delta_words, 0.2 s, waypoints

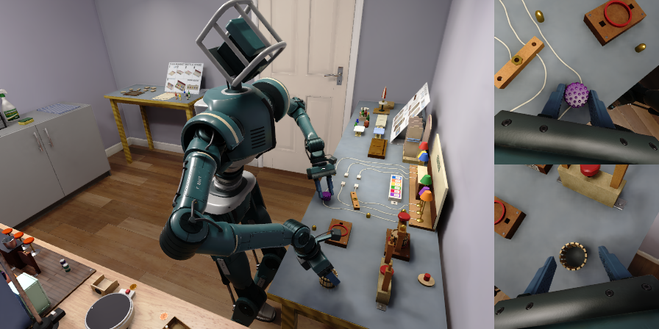R 200 712 629, 50 85 15, 29 0 -96, 72. L 292 732 1051, 16 85 -50, -95 0 -30, 40. Base. Camera 777, -3 48 88, 100 6 0

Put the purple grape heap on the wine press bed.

R right 0 tipaway 0 L right 2 up 23 near 88 tipaway 0 close 8 B500500500
